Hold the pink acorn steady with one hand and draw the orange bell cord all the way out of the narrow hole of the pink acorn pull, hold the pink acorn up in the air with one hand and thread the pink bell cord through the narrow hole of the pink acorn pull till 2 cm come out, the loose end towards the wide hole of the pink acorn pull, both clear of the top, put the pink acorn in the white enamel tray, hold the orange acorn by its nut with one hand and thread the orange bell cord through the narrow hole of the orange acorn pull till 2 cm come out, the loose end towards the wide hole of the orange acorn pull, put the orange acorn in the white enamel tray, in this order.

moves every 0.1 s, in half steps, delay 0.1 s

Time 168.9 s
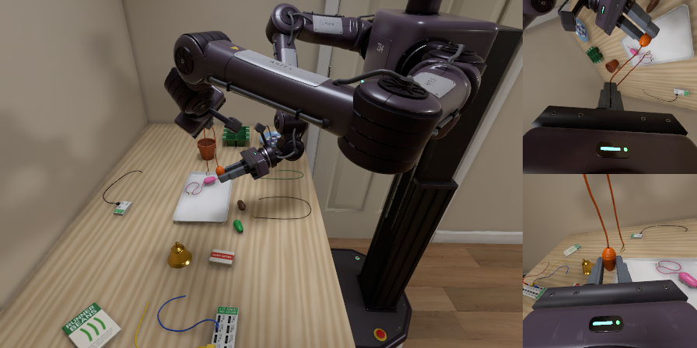C534 R475614413409527468472517594022e521528483 L470577416499565576441561447000e540534328

hold
hold
hold
hold
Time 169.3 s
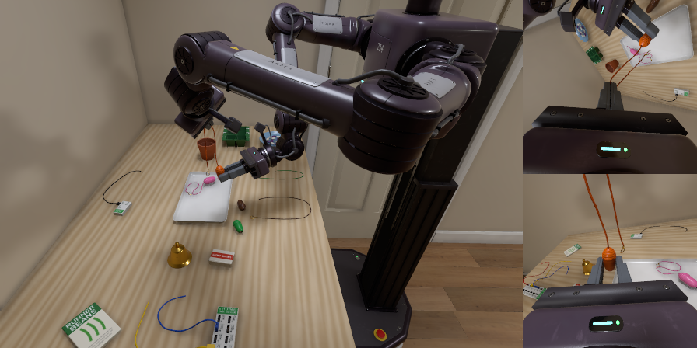C534 R475614413409527468472517594022e521528483 L470577416499565576441561447000e540534328

hold
hold
L504500502
R502498501501500503500 L504504502
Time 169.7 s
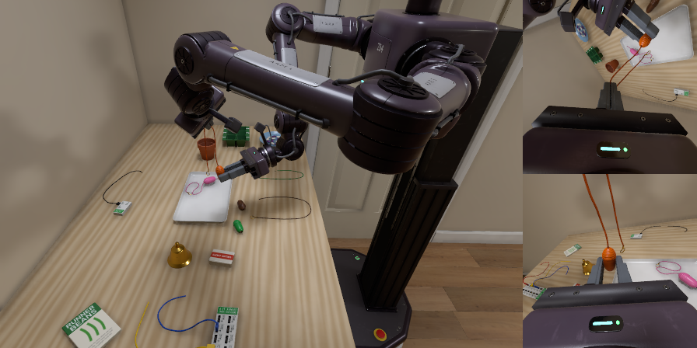C534 R475614413409527468472517594022e521528483 L470577416499565576441561447000e540534328

L504510502
R501498503502500505500 L504514502
R501498503502500505500 L504516502
R501500503504500506500 L505518503
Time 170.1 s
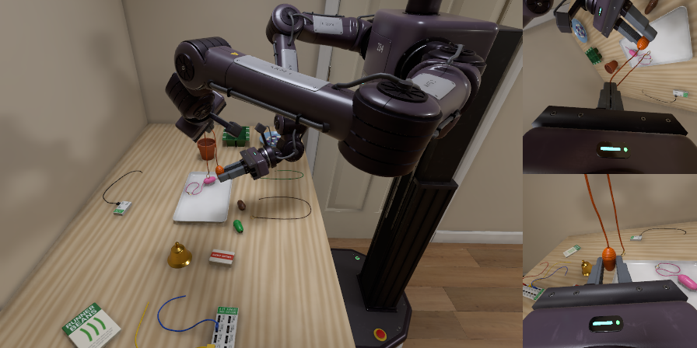C534 R475614413408525468471515595022e521528482 L471580416499565576441561447000e540536327

R501500503503500508500 L505520503
R501498503503500508500 L506522501
R500498504503500508500 L504522500
R500498504503500508500 L504522502
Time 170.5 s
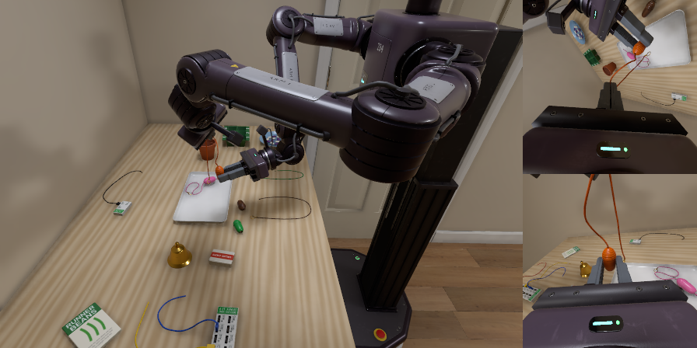C534 R474614413407521469471512595022e521529480 L471585416499565576441561447000e540537327

R499498502504500511500 L503524504
R498498504507500514500 L504526502
R498498504507500514500 L502524501
R501496503506500511500 L504522502
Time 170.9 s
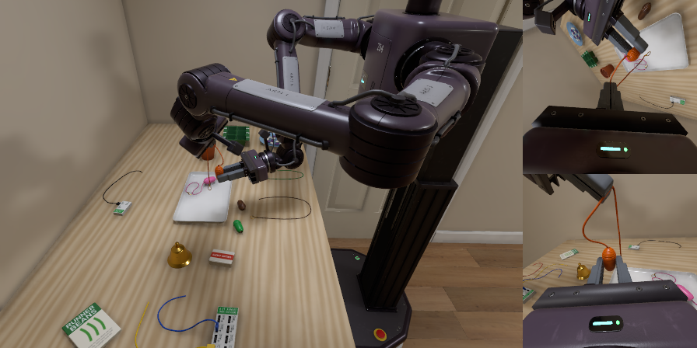C534 R473614413406513469470504595022e522532477 L471591416499565576441561447000e540540327

R500498504505500509500 L503516504
R500498504504500506500 L504510502
hold
hold
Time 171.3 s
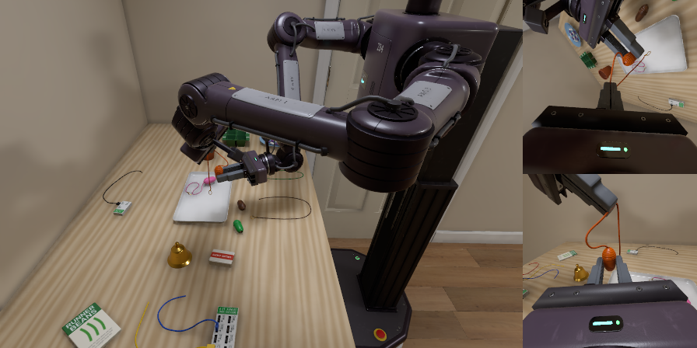C534 R473614413405510470469500595022e522533476 L471594416499565576441561447000e540541327

hold
hold
L501498503
hold
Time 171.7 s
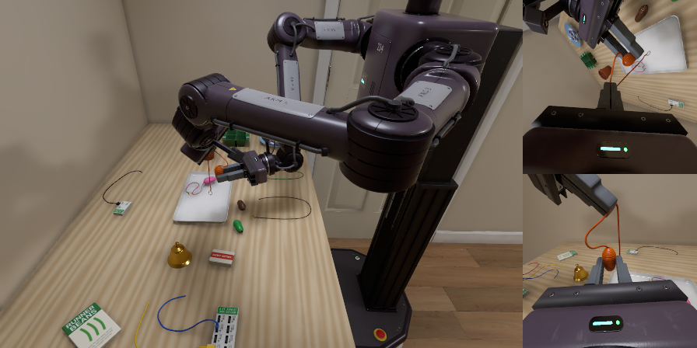C534 R473614413405510470470500595022e522533476 L471594416499565576441561447000e540541327

hold
hold
hold
hold
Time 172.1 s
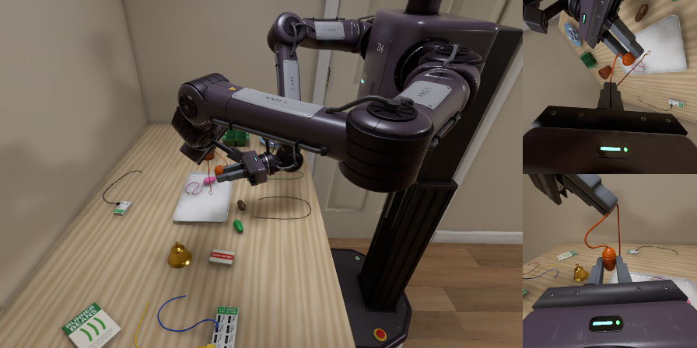C534 R473614413405510470470500595022e522533476 L471594416499565576441561447000e540541327

hold
hold
L504494502
L504488502
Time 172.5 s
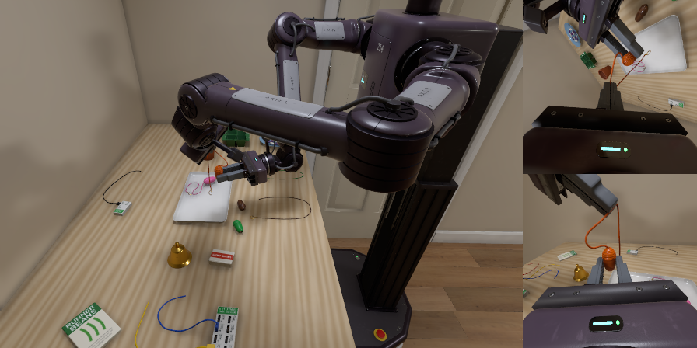C534 R473614413405510470470500595022e522533476 L471593416499565576441561447000e540541327

R504498502499500497500 L501480503
R504498500496500494500 L500474504
R504498500493500488500 L500466504e494480504
R506500501491500482500 L500462504e494478504
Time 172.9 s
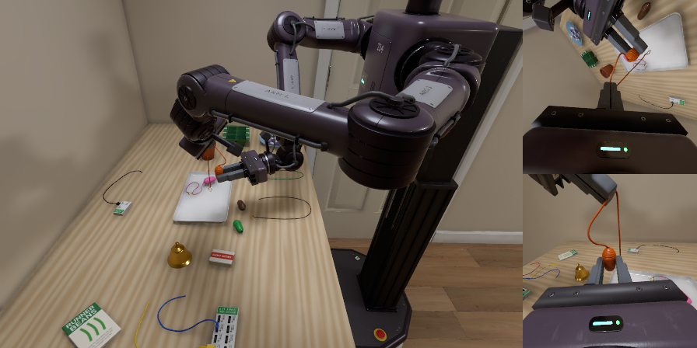C534 R473614413406514469470505595022e522531477 L471588416499565576441561447000e540538327

R509500500490500480500 L500464504e493486506
R510498498489500482500 L502468505
R506498501493500486500 L501478503
R504498500495500491500 L502488501
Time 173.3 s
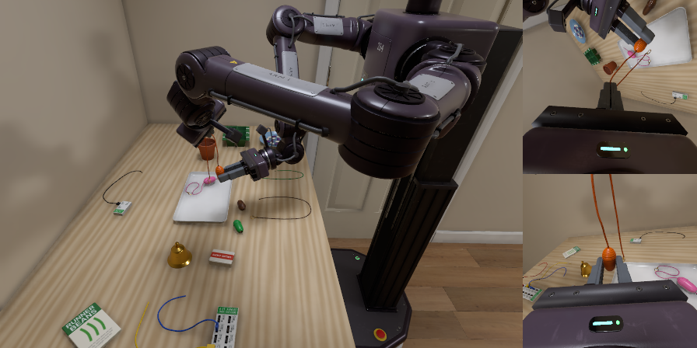C534 R475614413408524468471515595022e521528481 L470582416499565576441561447000e540536328

L502492501
hold
L503498504
hold
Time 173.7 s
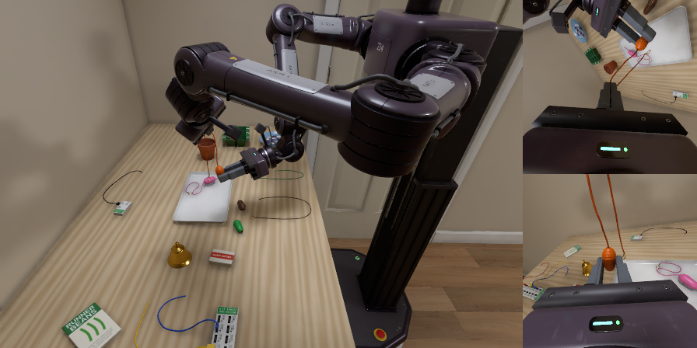C534 R475614412409525468471517594022e521528482 L470581416499565576441561447000e540535328

hold
hold
hold
L504500502
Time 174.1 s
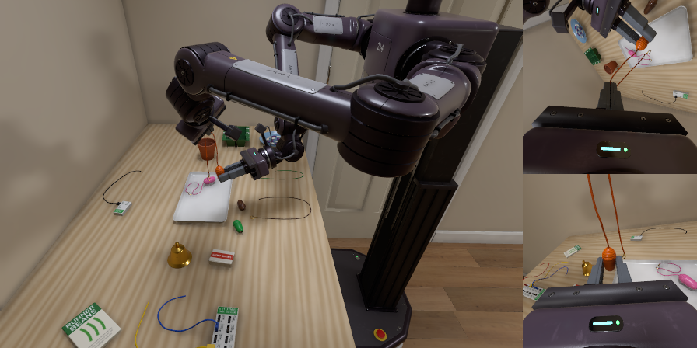C534 R475614412409525468471517594022e521528482 L470581417499565576441561447000e540536328

hold
L504498502
hold
hold
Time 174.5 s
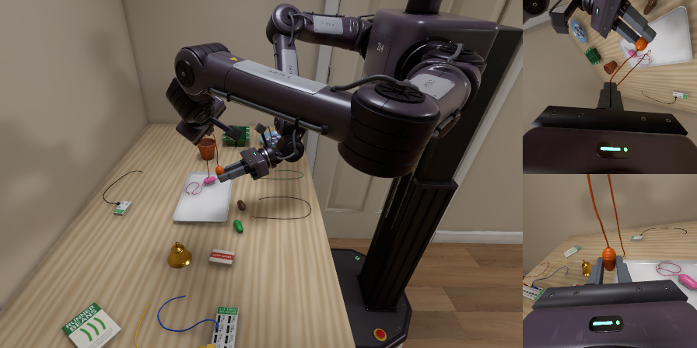C534 R475614412409525468471517594022e521528482 L470581416499565576441561447000e540536328

hold
hold
hold
hold
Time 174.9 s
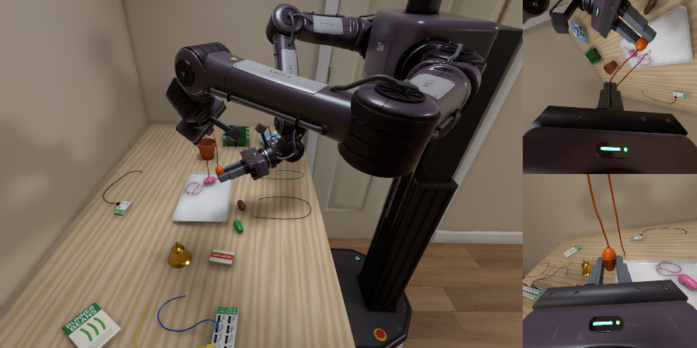C534 R475614412409525468471517594022e521528482 L470581416499565576441561447001e540536328

hold
hold
hold
hold
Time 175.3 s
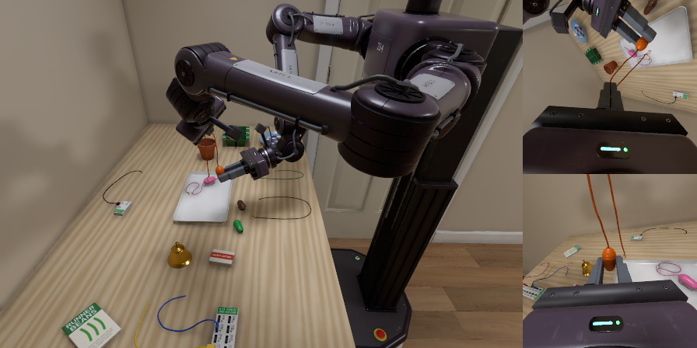C534 R475614412409525468471517594022e521528482 L470581416499565576441561447001e540536328

L504500502
L504502502
L503506504
L503508504
